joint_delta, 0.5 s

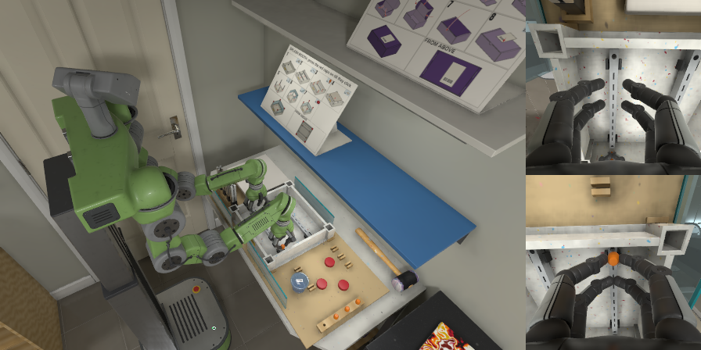R joints -1 -7 49 63 50 -134 -130, 504 -192 87, -1 0 -100, -100 0 1, 13, tips 18 -14 147, 18 15 146, -18 6 144, -18 -7 144. L joints -22 7 35 67 54 -138 -105, 505 18 98, 0 -2 -100, 100 -1 0, 24, tips 18 20 147, 18 -20 146, -18 -20 147, -18 20 146. Torso joints 772. Base. Camera 52 -807 1240, 36 61 -70, 86 -51 0

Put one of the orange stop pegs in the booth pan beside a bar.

R502505477504482530478487t500508497i500487495m500496498r500504498 L500500500500500500500499t500500500i500500499m500500500r500499500 B500500500
